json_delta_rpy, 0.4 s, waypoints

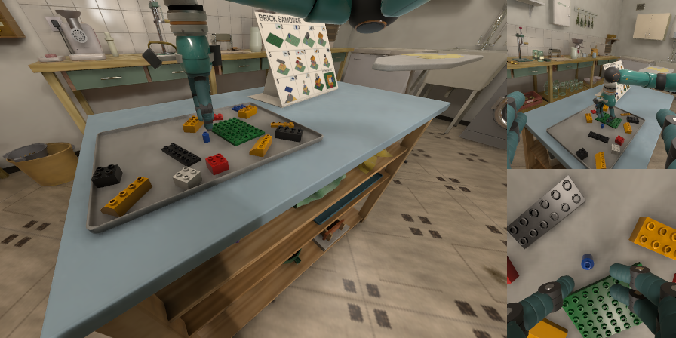R 494 -253 838, 3 -3 -100, 89 -46 4, 35, tips 0 -26 145, 12 26 146, -12 26 146. L 378 175 1136, 46 -89 -7, -89 -46 4, 126, tips 0 75 145, 12 -74 147, -12 -74 147. Base. Head -46 38. Camera 163 -62 981, 55 -57 -61, -72 -70 0

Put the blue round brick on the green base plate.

{"right": {"position": {"x": -0.2, "y": 6.7, "z": -7.9}, "grip": 0.19, "thumb": {"thumb_x": 0.0, "thumb_y": 6.7, "thumb_z": -1.1}, "index": {"index_x": 0.0, "index_y": -6.4, "index_z": -0.1}, "middle": {"middle_x": 0.0, "middle_y": -6.4, "middle_z": -0.1}}, "left": {"position": {"x": 0.3, "y": 0.3, "z": -0.1}, "rotation": {"roll": 0.1, "pitch": 0.1, "yaw": -0.3}}}
